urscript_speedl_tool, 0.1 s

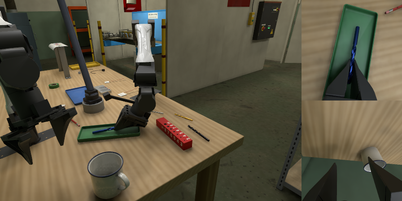R -262 285 359, 32 93 -20, 52 0 85, 75. L -145 387 616, -49 87 -6, -16 -2 99, 9. Camera 1230, -1 41 91, 100 3 0

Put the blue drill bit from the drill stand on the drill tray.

speedl(in_tool([0.000, 0.000, 0.000, 0.00, 0.00, 0.00]), a=5) # right
rq_move(0) # right
speedl(in_tool([0.002, -0.005, 0.004, 0.01, 0.03, 0.01]), a=5) # left
rq_move(255) # left
